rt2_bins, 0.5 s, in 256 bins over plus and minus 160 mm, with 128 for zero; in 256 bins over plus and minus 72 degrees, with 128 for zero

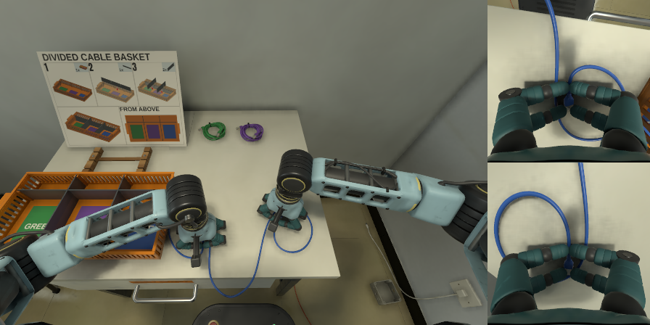R 373 -100 758, -2 1 -100, 47 88 0, 0, tips 19 -7 108, 19 8 108, -19 10 106, -19 -10 107. L 313 104 756, -2 0 -100, -12 99 0, 0, tips 19 8 108, 19 -7 108, -19 -10 107, -19 10 107. Base. Head 0 52. Camera 128 0 1323, 62 0 -79, 0 -100 0

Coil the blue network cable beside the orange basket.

0 128 128 128 128 128 128 194 128 122 129 128 135 129 128 133 130 128 122 130 128 128 128 128 128 128 193 128 134 129 128 121 129 128 123 129 128 133 129 128 128 128 128 128
